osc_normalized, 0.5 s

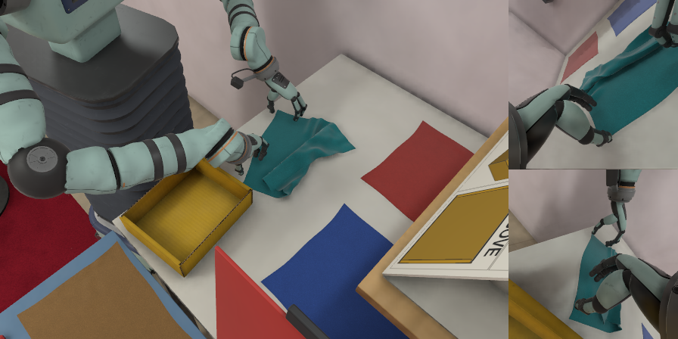R 450 -35 35, 0 1 -100, 16 99 1, 46, tips 13 10 104, 18 69 105, 3 69 105. L 446 149 28, 2 0 -100, -99 -14 -1, 51, tips 12 -8 105, 18 -71 105, 3 -71 105. Base. Camera 739 -505 780, -29 50 -81, 87 49 -1

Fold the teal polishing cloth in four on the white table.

[-0.008, 0.003, -0.008, -0.001, 0.002, 0.124, -0.30, 0.000, 0.000, 0.000, 0.000, 0.000, 0.000, 0.000, 0.000, 0.000, 0.002, -0.002, -0.010, 0.000, 0.000, 0.000, -0.28, 0.000, 0.000, 0.000, 0.000, 0.000, 0.000, 0.000, 0.000, 0.000, 0.000, 0.000, 0.000]
